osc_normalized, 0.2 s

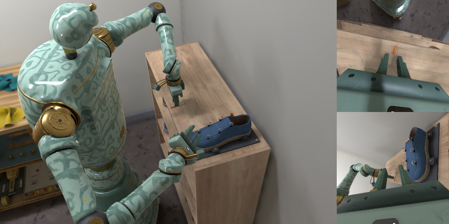R 456 -52 164, 30 94 -16, 56 -31 -77, 32. L 341 248 35, 1 1 -100, -38 93 0, 23. Base. Camera 534 -793 1016, -16 69 -70, 99 13 -9

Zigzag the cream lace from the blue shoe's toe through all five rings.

[0.006, 0.008, -0.087, 0.169, 0.376, -0.243, 0.54, 0.000, 0.000, 0.000, 0.000, 0.000, 0.000, 0.58, 0.000, 0.000, 0.000]
